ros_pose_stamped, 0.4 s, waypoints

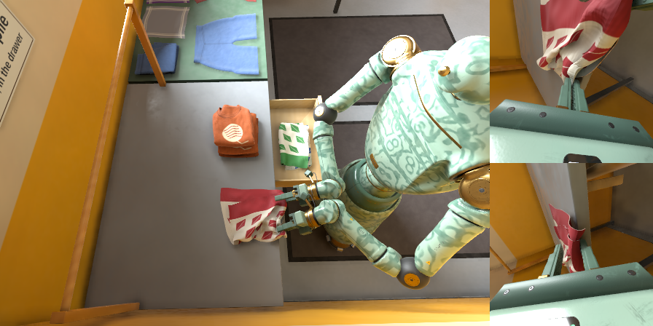R 534 34 823, 92 -12 -38, -38 5 -92, 32. L 563 149 831, 79 -2 -61, -60 14 -79, 4. Base. Camera 737 320 1896, -9 -40 -91, -97 24 -1
right_pose: {position: {x: 0.5337, y: 0.0340, z: 0.8225}, orientation: {x: -0.550, y: 0.623, z: -0.418, w: 0.368}}
right_gripper: {position: 0.0325}
left_pose: {position: {x: 0.5631, y: 0.1495, z: 0.8311}, orientation: {x: -0.586, y: 0.679, z: -0.297, w: 0.328}}
left_gripper: {position: 0.0038}
base: {forward: 0.0000, left: 0.0000, turn_left: 0.000}

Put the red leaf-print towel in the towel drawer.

right_pose: {position: {x: 0.5321, y: 0.0337, z: 0.8195}, orientation: {x: -0.548, y: 0.622, z: -0.419, w: 0.371}}
right_gripper: {position: 0.0155}
left_pose: {position: {x: 0.5630, y: 0.1495, z: 0.8312}, orientation: {x: -0.586, y: 0.679, z: -0.297, w: 0.328}}
left_gripper: {position: 0.0000}
